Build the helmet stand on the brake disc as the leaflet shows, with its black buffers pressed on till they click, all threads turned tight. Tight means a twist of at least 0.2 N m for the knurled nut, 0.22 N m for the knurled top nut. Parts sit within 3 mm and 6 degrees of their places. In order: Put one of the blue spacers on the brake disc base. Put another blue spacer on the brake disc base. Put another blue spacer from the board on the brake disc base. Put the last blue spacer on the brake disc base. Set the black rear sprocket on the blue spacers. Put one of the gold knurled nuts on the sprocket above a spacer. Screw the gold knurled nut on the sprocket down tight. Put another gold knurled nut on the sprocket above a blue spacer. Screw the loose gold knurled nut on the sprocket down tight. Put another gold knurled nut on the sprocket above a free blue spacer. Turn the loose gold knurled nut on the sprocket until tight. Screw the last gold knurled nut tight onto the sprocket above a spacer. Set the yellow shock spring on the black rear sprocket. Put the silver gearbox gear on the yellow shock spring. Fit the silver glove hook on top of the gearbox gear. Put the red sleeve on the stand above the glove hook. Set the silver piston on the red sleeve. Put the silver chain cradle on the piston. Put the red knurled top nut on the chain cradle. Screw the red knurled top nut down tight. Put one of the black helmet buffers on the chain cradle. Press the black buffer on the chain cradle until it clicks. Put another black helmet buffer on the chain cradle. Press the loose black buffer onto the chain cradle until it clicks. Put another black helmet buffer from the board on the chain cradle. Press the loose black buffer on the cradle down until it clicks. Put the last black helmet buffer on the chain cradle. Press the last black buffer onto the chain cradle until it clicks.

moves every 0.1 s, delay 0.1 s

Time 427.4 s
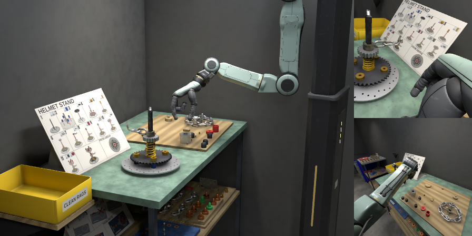C515 R508649794497593464400494495025t519525649i520587650m508552590r487548580e622614803

R530515544
R529515544499500499500
R529515544498500499500
R530514544
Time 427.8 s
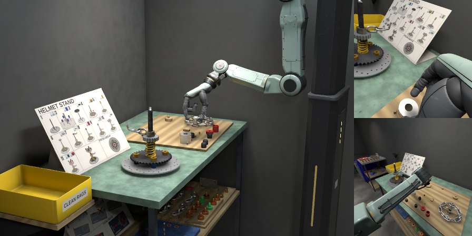C515 R521655813497592461400494494025t519525649i520587650m508552590r487548580e627613799

R529514544499499499500
R529513545
R529513545500499498500
R529514545500499497500
